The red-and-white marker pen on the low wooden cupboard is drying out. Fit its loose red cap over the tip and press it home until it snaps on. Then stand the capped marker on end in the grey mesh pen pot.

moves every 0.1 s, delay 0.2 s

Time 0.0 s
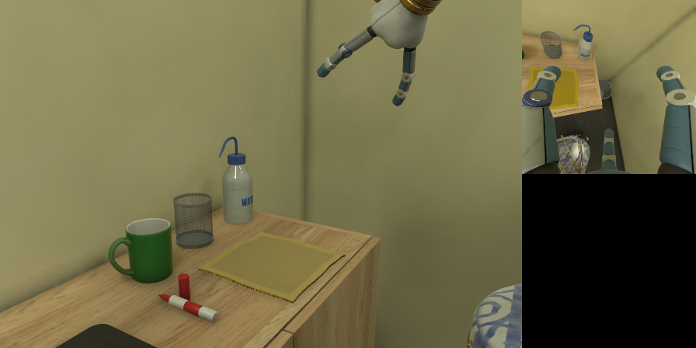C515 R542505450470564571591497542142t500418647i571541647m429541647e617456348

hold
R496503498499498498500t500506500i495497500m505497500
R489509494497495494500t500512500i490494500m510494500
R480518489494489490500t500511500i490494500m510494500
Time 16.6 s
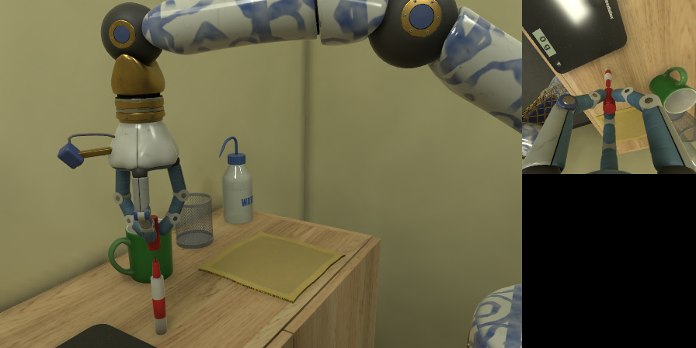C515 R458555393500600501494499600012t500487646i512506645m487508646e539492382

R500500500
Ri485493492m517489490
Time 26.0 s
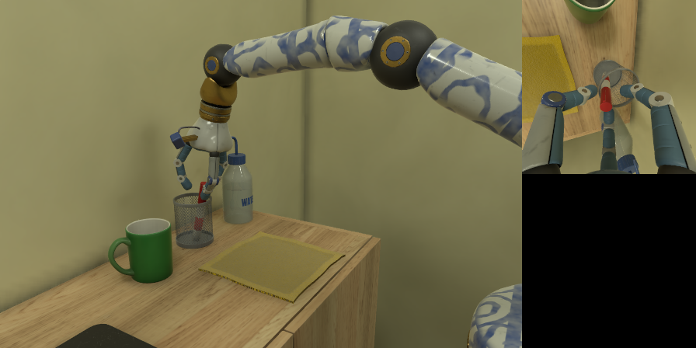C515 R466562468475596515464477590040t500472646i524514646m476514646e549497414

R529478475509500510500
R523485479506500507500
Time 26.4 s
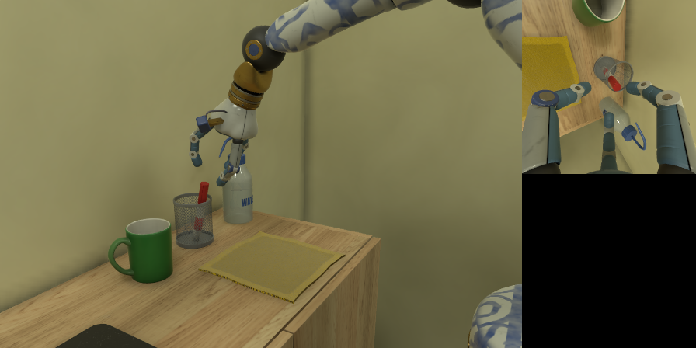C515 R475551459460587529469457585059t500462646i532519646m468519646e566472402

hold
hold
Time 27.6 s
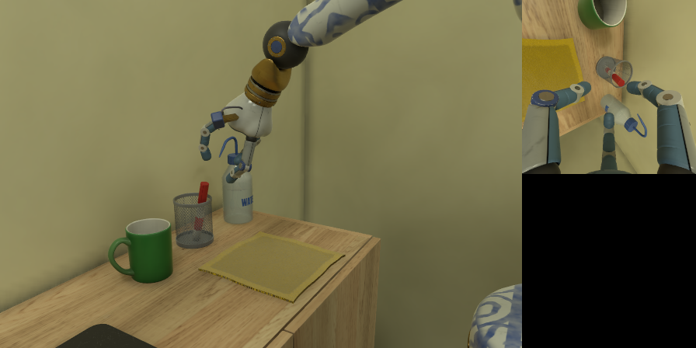C515 R479548456457584532471454584060t500462646i533519646m467519646e572467397

done
